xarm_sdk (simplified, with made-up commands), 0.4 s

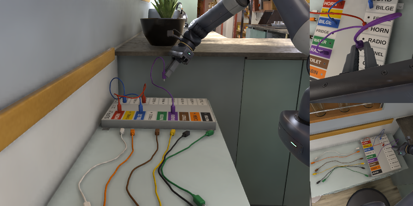R 533 -330 146, 57 31 -76, 45 -89 -3, 13. Base. Camera 514 871 383, 5 -96 -29, -100 -6 0
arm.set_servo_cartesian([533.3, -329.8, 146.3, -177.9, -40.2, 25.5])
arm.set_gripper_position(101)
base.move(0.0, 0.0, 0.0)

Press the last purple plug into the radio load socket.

arm.set_servo_cartesian([565.8, -308.5, 74.6, -179.7, -39.8, 27.6])
arm.set_gripper_position(0)
base.move(0.0, 0.1, 0.0)
